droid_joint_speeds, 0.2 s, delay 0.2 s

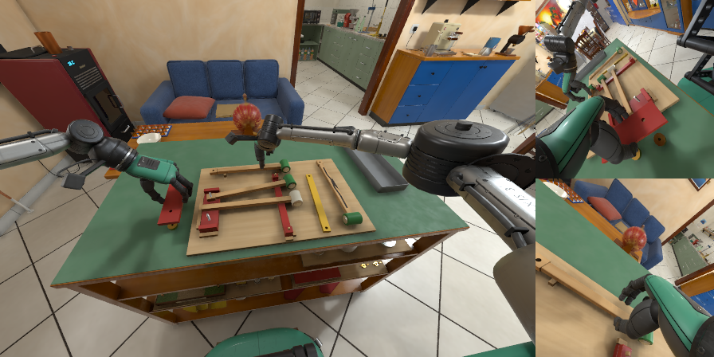R joints 93 26 -98 79 50 -59 67, 653 -67 64, 5 -1 -100, 100 0 5, 30, tips 15 24 124, 24 70 126, 6 69 126, -10 40 66, -22 39 59. L joints 101 60 -105 94 127 -60 -70, 491 196 91, 0 -2 -100, 0 100 -2, 45, tips 16 -17 124, 23 -78 125, 6 -77 125, -10 -43 56, -22 -42 51. Torso joints 231. Base. Head -8 37. Camera 147 -12 485, 70 -11 -71, -14 -99 2

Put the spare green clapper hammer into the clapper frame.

[-0.01, -0.01, 0.00, -0.03, 0.00, 0.01, -0.01, 0.68, 0.000, 0.000, 0.000, 0.000, 0.000, 0.000, 0.000, 0.000, 0.000, 0.000, 0.000, 0.000, 0.000, 0.000, 0.000, 0.00, -0.01, 0.00, -0.01, 0.00, 0.00, 0.00, 0.68, 0.000, 0.000, 0.000, 0.000, 0.000, 0.000, 0.000, 0.000, 0.000, 0.000, 0.000, 0.000, 0.000, 0.000, 0.000, 0.000, 0.000, 0.000, 0.00, 0.00, 0.00]
